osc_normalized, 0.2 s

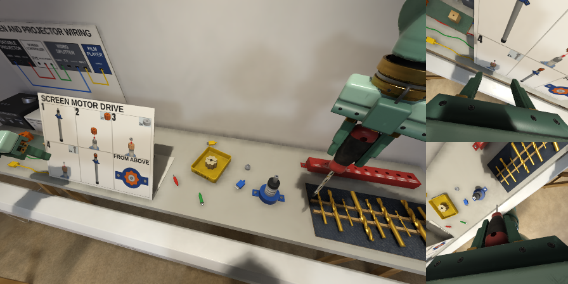R 373 -201 308, -2 1 -100, -53 -84 0, 32. L 400 566 165, 39 4 -92, 9 -100 0, 62. Base. Camera 146 9 525, 72 9 -69, 12 -99 0

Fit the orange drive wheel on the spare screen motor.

[0.000, 0.000, 0.000, 0.000, 0.000, 0.000, 1.00, 0.000, 0.000, 0.000, 0.000, 0.000, 0.000, -0.13, 0.016, 0.243, -0.015]
